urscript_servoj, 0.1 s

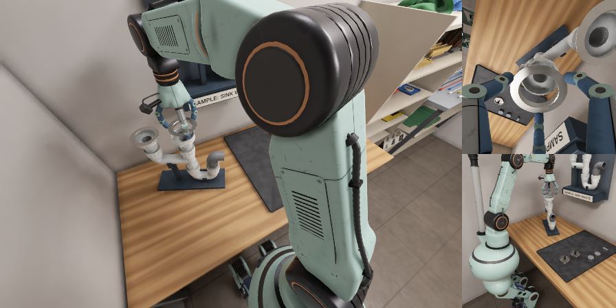R joints -15 16 77 -3 79 17, 486 124 351, -1 -1 -100, 100 -2 -1, 91, tips 0 -54 147, 47 26 147, -46 26 147. Torso joints 246. Base. Camera 42 175 708, 56 -30 -78, -47 -88 0
servoj([-0.2618, 0.2733, 1.3422, -0.0462, 1.3846, 0.2900])
rq_move(91)
set_thumb([0.000, -0.054, 0.147])
set_index([0.047, 0.026, 0.147])
set_middle([-0.046, 0.026, 0.147])
set_torso([0.246])
set_base([0.000, 0.000, 0.0000])

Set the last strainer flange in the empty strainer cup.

servoj([-0.2646, 0.2744, 1.3434, -0.0422, 1.3796, 0.2911])
rq_move(118)
set_thumb([0.000, -0.052, 0.147])
set_index([0.043, 0.025, 0.147])
set_middle([-0.042, 0.025, 0.147])
